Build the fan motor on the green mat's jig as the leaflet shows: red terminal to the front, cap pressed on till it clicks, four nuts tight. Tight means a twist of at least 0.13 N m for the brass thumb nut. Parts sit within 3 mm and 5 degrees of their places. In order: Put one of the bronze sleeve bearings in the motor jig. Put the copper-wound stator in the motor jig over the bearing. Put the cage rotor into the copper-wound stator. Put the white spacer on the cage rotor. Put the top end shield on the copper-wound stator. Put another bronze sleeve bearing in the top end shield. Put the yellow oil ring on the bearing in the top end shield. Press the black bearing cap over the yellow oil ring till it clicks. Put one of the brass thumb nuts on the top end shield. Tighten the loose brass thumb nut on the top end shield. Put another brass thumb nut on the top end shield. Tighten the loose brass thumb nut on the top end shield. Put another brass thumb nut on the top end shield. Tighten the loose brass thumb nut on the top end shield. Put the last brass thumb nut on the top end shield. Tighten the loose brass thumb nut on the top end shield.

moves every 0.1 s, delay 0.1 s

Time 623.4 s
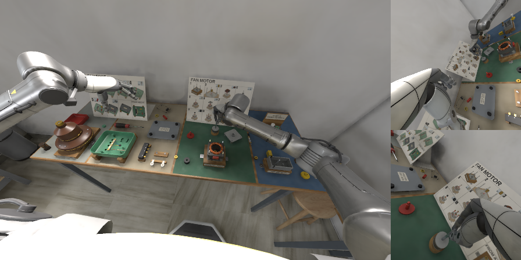C549 R534640393498600503461497592000t517542634i517560635m507547573r489544565e605597302 L422585364496596527423514438104t509510633i525388635m507387635r489387631e351565269 E507549

R501483499t501515495m500500497r500501497
R500469498t501515495m500500497r500501497
R500456496t501515495m500500497
R500450488t501515494m500501497r500501499e510477507
R498451475t501515494r500501499e514479503
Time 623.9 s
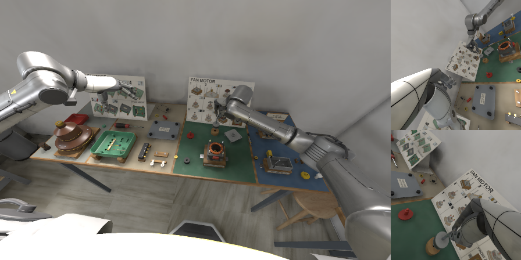C549 R534625391498600503461496592000t517542634i517561635m507548569r489546561e608590304 L422585364496596527423514438104t509510633i525388635m507387635r489387631e351565269 E507549

R497458462t501514494e515485498
R495465453t501514495e515491494
R494470448t501514495e514493493
R494472447t501514495e512494494
R494474447t501515495e510493496
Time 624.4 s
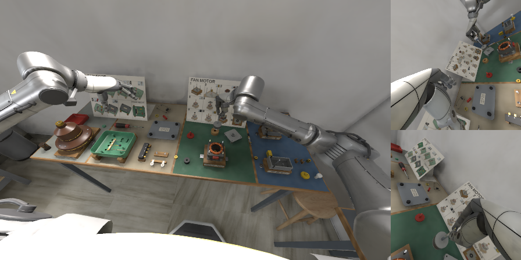C549 R531607368498600504461495592000t517542634i517560635m507549568r489546560e616586301 L422585364496596527423514438104t509510633i525388635m507387635r489387631e351565270 E507549

R494475446t501515495
R495489451t501515495
R496513460t501514495
R498531473t501514495
R499536487t501514495
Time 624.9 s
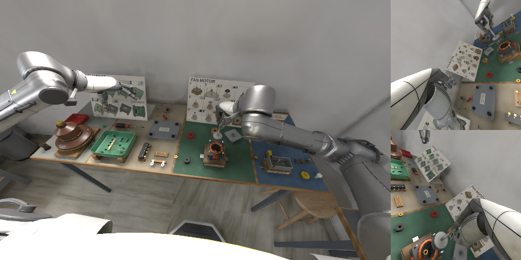C549 R528608346498600504461496592000t517542634i517560635m507549568r489546560e619590296 L422585364496596527423514438104t509510633i525388635m507387635r489387631e351565270 E507549

R500530496t501514495
R501520499t501514495
R501510498t501514495
Rt501514495
Rt501514495
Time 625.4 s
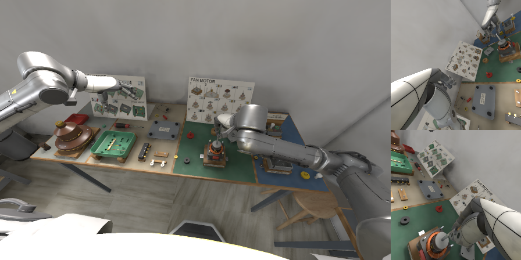C549 R528618345498600503461497592000t517542634i517560635m507549568r489546560e619596292 L422585364496596527423514438104t509510633i525388635m507387635r489387631e351565270 E507549

R501498499t501514495
Rt501514495
Rt501514495
R501498499501500500500t501514495
Rt501514495
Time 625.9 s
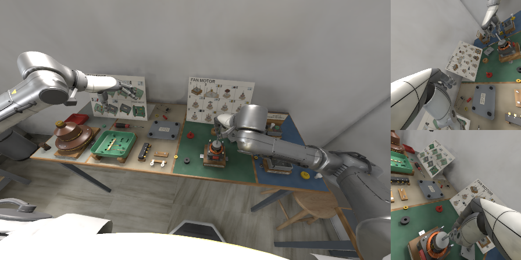C549 R528618346498600503461496592000t517542634i517560635m507549568r489546560e619596292 L422585364496596527423514438104t509510633i525388635m507387635r489387631e351565270 E507549

Rt501514495
Rt501514495
Rt501514495
Rt501514495
R501501499t501514495
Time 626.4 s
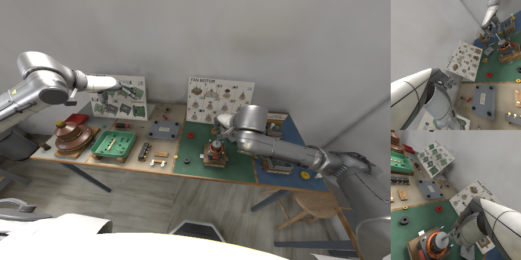C549 R528618346499600504461496592000t517542634i517560635m507549568r489546560e619596292 L422585364496596527423514438104t509510633i525388635m507387635r489387631e351565270 E507549

R502504499t501514495
R502509499t501514495
R502513499t501514495
R501513499t501514495
R501507499t501514495
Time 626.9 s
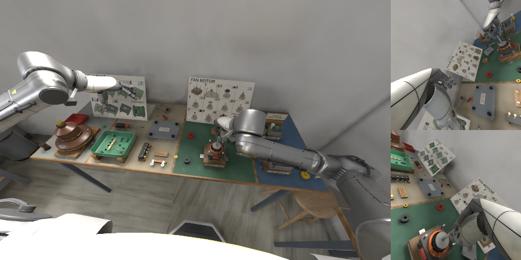C549 R529623346499600503461496592000t517542634i517560635m507549568r489546560e619599289 L422585364496596527423514438104t509510633i525388635m507387635r489387631e351565270 E507549

R500503499t501514495
R500502498t501514495
R501503498t501514495
R501504499t501514495
R501503499t501514495
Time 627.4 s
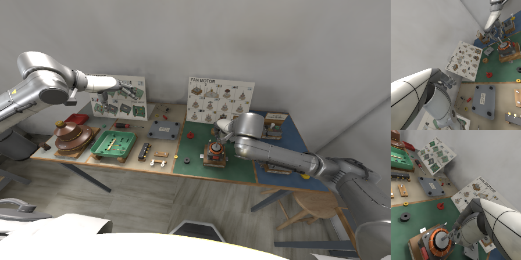C549 R529626346499600504461496592000t517542634i517560635m507549568r489546560e619600288 L422585364496596527423514438104t509510633i525388635m507387635r489387631e351565270 E507549

Rt501514495
Rt501514495
Rt501514495
Rt501514495
Rt501514495
Rt501514495
R501500499t500514495
R501504499t500514495
R501506498t500514495
R501504498t500514495
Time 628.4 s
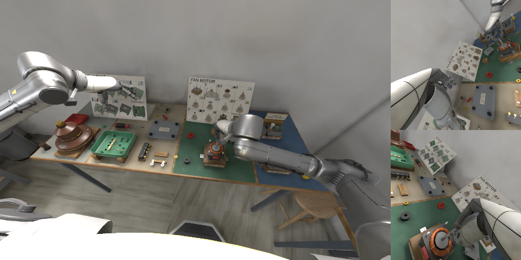C549 R529628346499600503461496592000t517542634i517560635m507549568r489546560e619602287 L422585364496596527423514438104t509510633i525388635m507387635r489387631e351565270 E507549

Rt500514495
R500499499t500514495
Rt500514495
Rt500514495
Rt500514495
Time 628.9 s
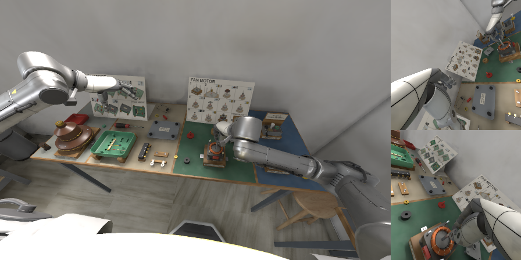C549 R529629346498600504461496592000t517541634i517561636m507549568r489546560e619602287 L422585364496596527423514438104t509510633i525388635m507387635r489387631e351565270 E507549

Rt500514495
Rt500514495
R501499499t500507498i501492498
Rt500501500i500499500
Rt500499500i500501500
hold
Rt500500499i500501499
Rt500499500
Rt499495500i499505500m500500501r500500501
Rt499490500i499509501m500500502r500498505
Rt499492500i499507501m500499507r500499506
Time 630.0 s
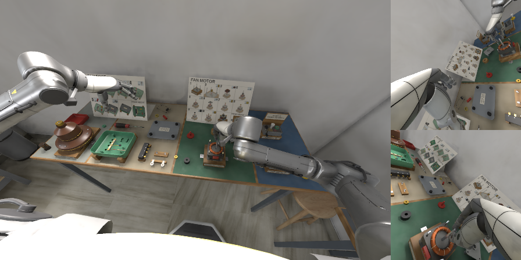C549 R529629346498600504461496592004t516537634i517565635m507549568r489546561e619602287 L422585364496596527423514438104t509510633i525388635m507387635r489387631e351565270 E507549

Rt499496500m500499505r500499506
Rm500499507r500499506
Rm499500506
Rr500499503
hold
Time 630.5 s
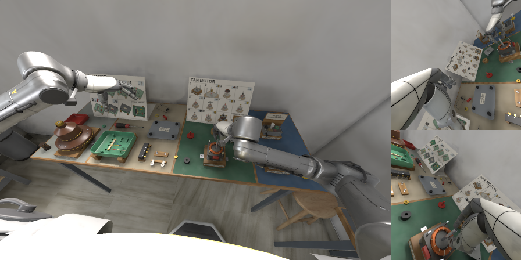C549 R529629346498600504461496592012t515530634i516571636m507547578r489544570e619602287 L422585364496596527423514438104t509510633i525388635m507387635r489387631e351565270 E507549

Rm500500501
Rm500500501
hold
R501497499
R501494499
R501488499
R501482499e502488509
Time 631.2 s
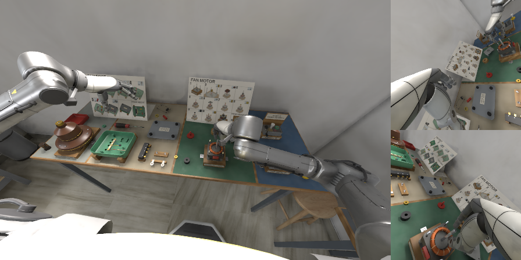C549 R529626346498600504461496592012t515530634i516571636m507547580r489543571e619601288 L422585364496596527423514438104t509510633i525388635m507387635r489387631e351565270 E507549

R501481498
R501483498
R501488499
R501493499
hold
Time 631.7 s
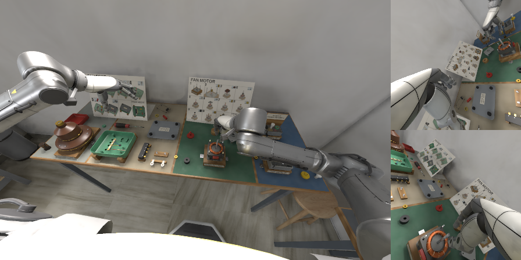C549 R529619346498600504461496592012t515530634i516571636m507547580r489543571e619597291 L422585364496596527423514438104t509510633i525388635m507387635r489387631e351565270 E507549

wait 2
Rt500499500i500502500m500500501
Rt498491502i500512502m500501510
Rt496476502i502525502m499515537
Rt495469500i506532500m498539550
Rt495470497i505527497m500559539
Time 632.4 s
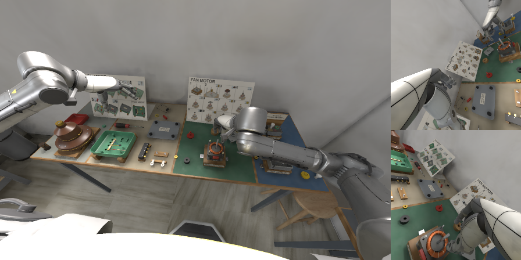C549 R529619346499600504461496592055t511508637i519597638m505562619r489543571e619597291 L422585364496596527423514438104t509510633i525388635m507387635r489387631e351565270 E507549

Ri507515497m501543516
Rm502526502
Rm501511499
Rm501506500
B503498500
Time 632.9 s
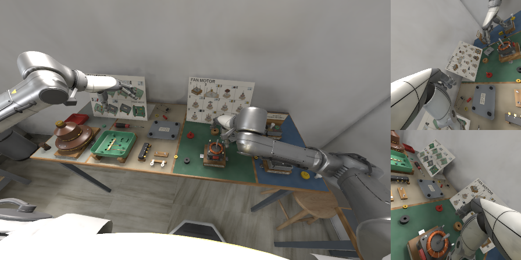C549 R529619346498600504461496592104t509490633i526612635m507612635r489543571e619597291 L422585364496596527423514438104t509510633i525388635m507387635r489387631e351565270 E507549

Rm500501500 B511493500
B522485501
B534477502
B543470502
B549466502
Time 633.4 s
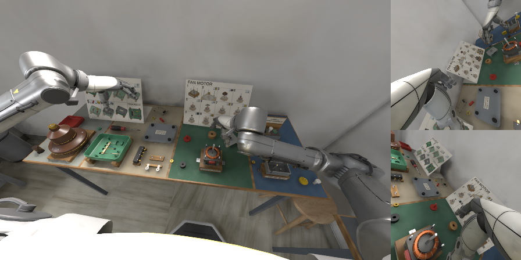C549 R530619347499600504461496592104t509490633i526612635m507613635r489543571e621597292 L422585365496596527423514438104t509510633i525388635m507387635r489387631e352565272 E507549

B551465502
B550465502
B546468502
B539473502
B530480501
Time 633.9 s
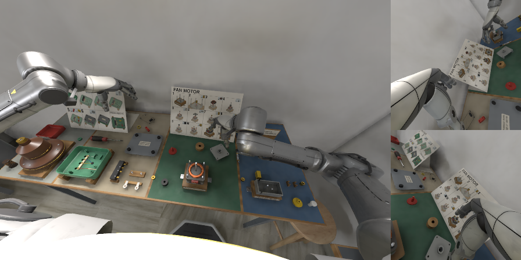C549 R528620345498600503461496592104t509490633i526612635m507613635r489543571e618597290 L421585363495596527423514438104t509510633i525388635m507387635r489387631e350564269 E507549

B518488501
hold
hold
hold
hold
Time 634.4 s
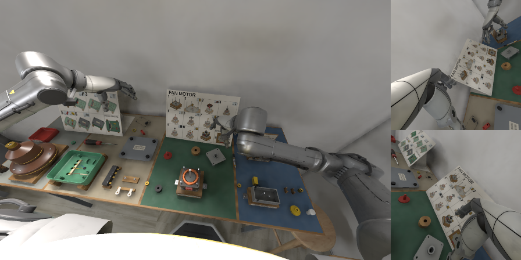C549 R529619346499600504461496592104t509490633i526612635m507613635r489543571e620597292 L422585364496596527423514438104t509510633i525388635m507387635r489387631e351564270 E507549

hold
hold
hold
hold
R500488498t501504501m500499500
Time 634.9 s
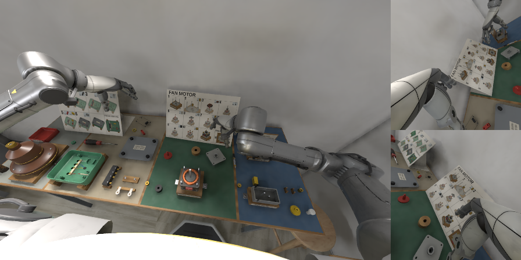C549 R529619346498600504461496592104t509490633i526612635m507613635r489543571e619597291 L421585364496596527423514438104t509510633i525388635m507387635r489387631e351565270 E507549

R501477499t501507501i500496500m500495500
R502465499501501501500t501509500i500493500m500492500
R502456499503501502500t502510500i500491500m500490500
R504448501506501502500t502510500i500491500m500490500
R508446504508501502500t502510500i500490500m500489500
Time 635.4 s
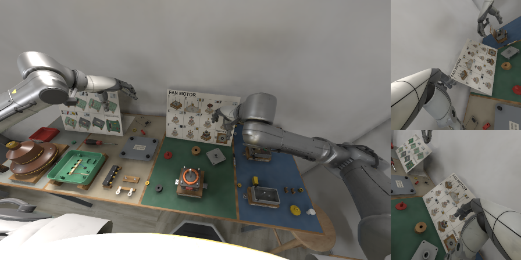C549 R529601346496600508462491592081t511504634i526601635m507601635r489543571e620587296 L422585364496596527423514438104t509510633i525388635m507387635r489387631e351565270 E507549

R517451510510502502500t502510500i500490500m500489500
R527458518512502501500t502510500i500490500m500489500
R535471526514501500500t502511500i500489500m500490500
R541483531514501499500t502510500i500489500m500490500
R543493533511502499500t501509500i500489500m500489500
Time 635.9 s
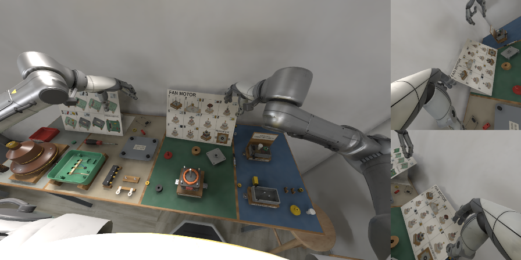C549 R543582358496596529465471589047t514520634i526583635m507584635r489543571e629579291 L422585364496596527423514438104t509510633i525388635m507387635r489387631e351565270 E507549

R543499535507502498500t501508500i500490500m500489500e519496479
R543501536504502497500t499500500i500499500m500499500
R543502536503502497500t500506499i500496499m500498499r500500499
R542508535502502498500t500500501i500497500m500497500r500500501
R540517532501502498500t500503500i500496500r500500501
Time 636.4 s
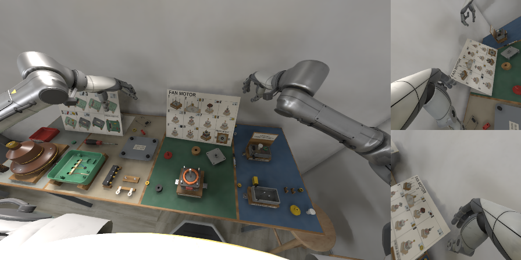C549 R565583377501593536466467588030t515528634i526574635m507575635r489543571e637576283 L421585364496596527423514438104t509510633i525388635m507387635r489387631e351565270 E507549

R534531527501502498500t500502500i500499500m500499500r500501500
R526543521500502499500t501510498i499496499m500496499r500500497
R515551513496502501500t499500500i499500500m500499500r500500499
R508555507491501502500t500504500i500498500m500497500
R503558503486501503500t499496501i501501501m500501501r500500502
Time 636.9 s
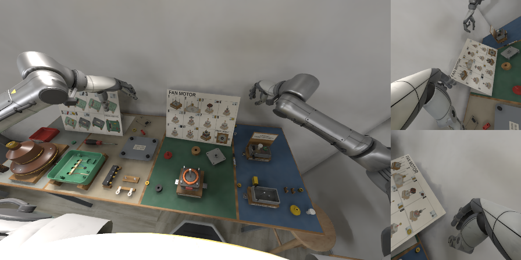C549 R576604387502596530468472591023t515532634i525571635m507571635r489543570e635584280 L421585364496596527423514438104t509510633i525388635m507387635r489387631e351565270 E507549

R501556502484501503500
R500556501483501504500e488507512
R501555501484501504500m500501500
R501555501486501504500
R501554501488501503500
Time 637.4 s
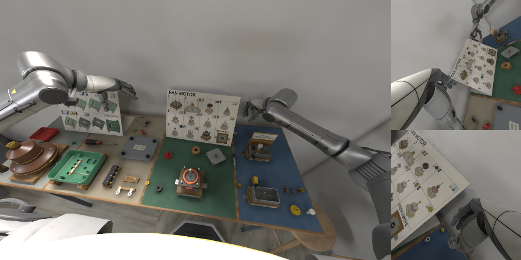C549 R577634388495600501471498596026t515529634i526572636m507572635r489543572e629589285 L421585364496596527423514438104t509510633i525388635m507387635r489387631e351564270 E507549

R501546500492501502500
R501536499495501501500
R501524499
R500514499
R501506499
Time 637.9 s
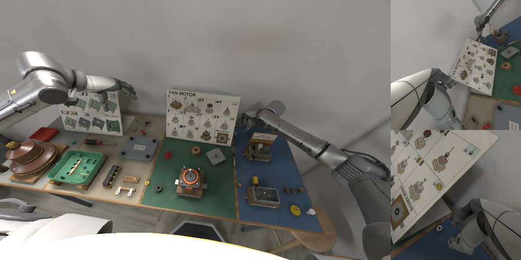C549 R577652388493599492472506596027t515529634i526572636m507572635r489543572e624595287 L421585364496596527423514438104t509510633i525388635m507387635r489387631e351564270 E507549

hold
hold
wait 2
R494503500
R487509501
R481515502
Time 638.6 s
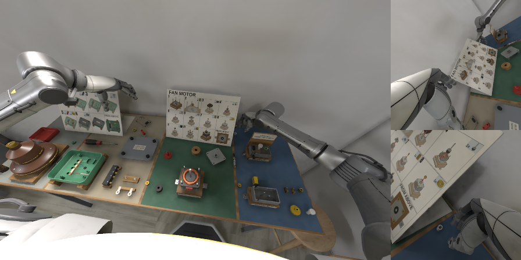C549 R575654388493599492472506596027t515529634i526572636m507572635r489543572e622597288 L421585364496596527423514438104t509510633i525388635m507387635r489387631e351565270 E507549

R480518502
R484519501500500500500
R493519500
R499514499
R501509499
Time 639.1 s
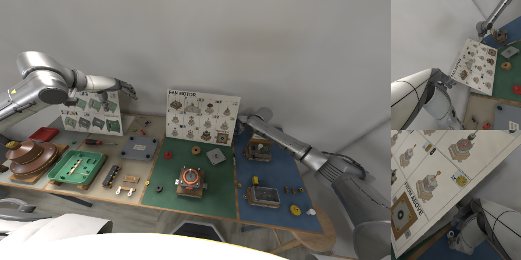C549 R568663389493599491472506596027t515529634i526572636m507572635r489543572e616602289 L422585364496596527423514438104t509510633i525388635m507387635r489387631e351564270 E507549

R501504499
hold
hold
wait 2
Rt501504500i500495500m500496500
Rt501505500i500494500m500495500
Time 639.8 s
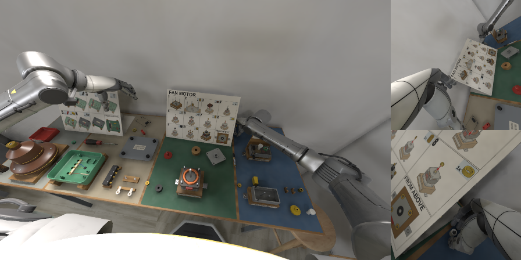C549 R568665389493599492472506596026t515529634i526572636m507572635r489543572e616603289 L421585364496596527423514438104t509510633i525388635m507387635r489387631e351564270 E507549

Rt501505500i500493500m500495500
Rt501504500i500493500m500495500
Rt501504500i500493500m500495500
Rt501504500i500493499m500495500
Rt501504500i500493499m500495500
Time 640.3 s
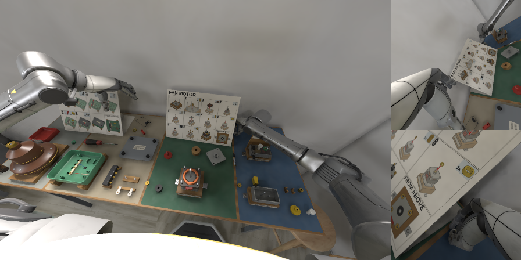C549 R568665389493599492472506596009t516536634i526561636m507564636r489543572e616603289 L421585364496596527423514438104t509510633i525388635m507387635r489387631e351564270 E507549

Rt500501500i499498500m500499500
Rt501505498i499498499m500498498r500500499
Rt501510496i498496498m500497497r500500497
Rt501511497m500496498
Rt501510497i499495498r500500497
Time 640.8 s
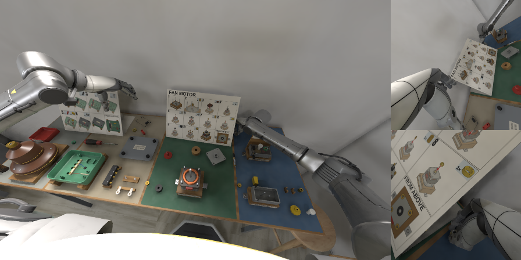C549 R568665389493599492472506596006t517538634i526558636m507562635r489544569e616603289 L421585364496596527423514438104t509510633i525388635m507387635r489387631e351564270 E507549

Rt501509497m500495498r500500497
Rt500509498r500500497
Rt500508498r500500497
R501493499t500509497m499495498r500501497
R502484499t500509497r500501497
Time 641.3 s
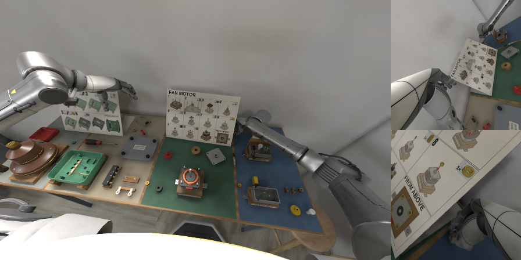C549 R568665389493599492472506596006t516538634i526558635m507562635r489544565e616603289 L421585364496596527423514438104t509510633i525388635m507387635r489387631e351564270 E507549

R509474498t500509497r500501497
R520468496t500509497e519479499
R524461494t500509497r500501498
R517453492t500509497
R508446492t500509497r500502499
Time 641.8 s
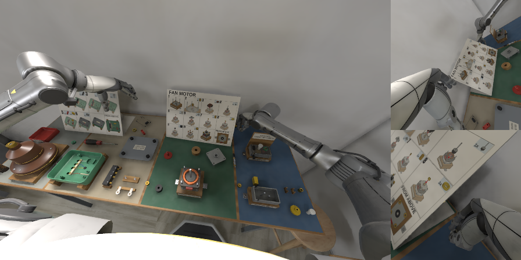C549 R575650388493599492472505596005t517538634i526558635m506562635r489545561e625593287 L421585364496596527423514438104t509510633i525388635m507387635r489387631e351565270 E507549

R502443492t500509497
R497446486500498500500t500509497 L500499499
R492449478502495500500t500509497
R487457468504491500500t500509498
R483467459505487500500t500509498
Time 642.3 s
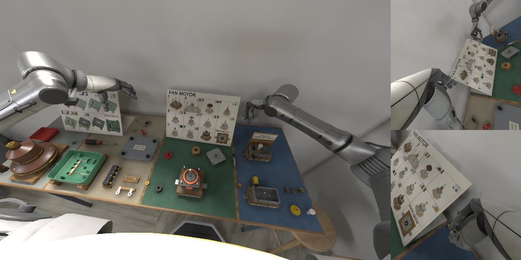C549 R574622380494600495468503595005t517538634i526558635m506562635r489547560e634582283 L422585364496596527423514438104t509510633i525388635m507387635r489387631e351565270 E507549

R478478453506484499500t500509497
R474486451506483499500t500509497
R471492453504482499500t500509497
R468494457503481498500t500509497
R465496461501481498500t500509497
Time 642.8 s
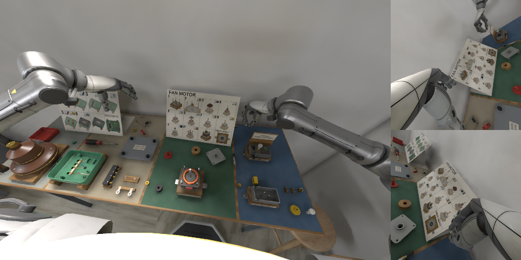C549 R561613358497600504442495581005t517538634i526558635m506562635r489547560e641580275 L422585364496596527423514438104t509510633i525388635m507387635r489387631e351565270 E507549

R463497464500481498500t499509497
R462498467499480498500t499508497
R462498468498480498500t499508497
R461499470497481498500t499509497
R461500472496481498500t499509498
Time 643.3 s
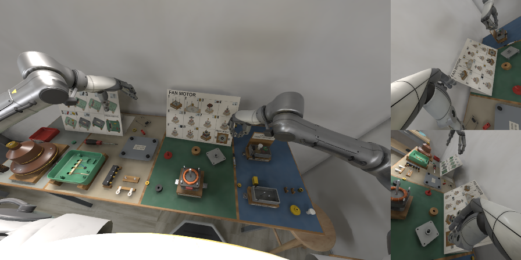C549 R542612341500600504418498557005t517538633i526558635m506562635r489547560e637580282 L422585364496596527423514438104t509510633i525388635m507387635r489387631e351565270 E507549

R460500472496481498500t499509498
R461499473496481499500t499509498
R461499473497481499500t499509497
R461499472497481499500t499509497
R462500472496481499500t499509497
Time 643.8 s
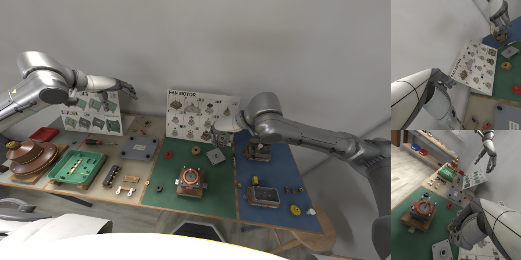C549 R522613327504600499404504526005t517538634i526558635m506562635r489547560e624580296 L422585364496596527423514438104t509510633i525388635m507387635r489387631e351565270 E507549

R462499472496481499500t499509497
R462499472496481500500t499509497
R462499472496482500500t499509497
R467503476496484500500t499509497
R474509481497487500500t499509497
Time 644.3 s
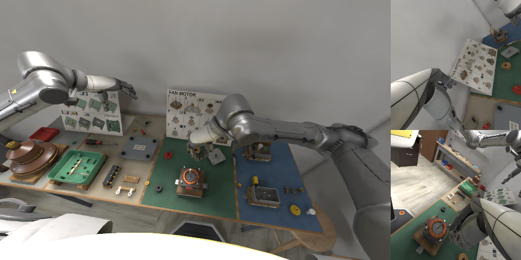C549 R502613312507600494400506493005t517538634i526558635m506562635r489547560e606581310 L422585364496596527423514438104t509510633i525388635m507387635r489387631e351564270 E507549

R484512487498492500500t499509497
R494511493t499509497
R500508497500499501500t499508497
Rt498508497
Rt498509498
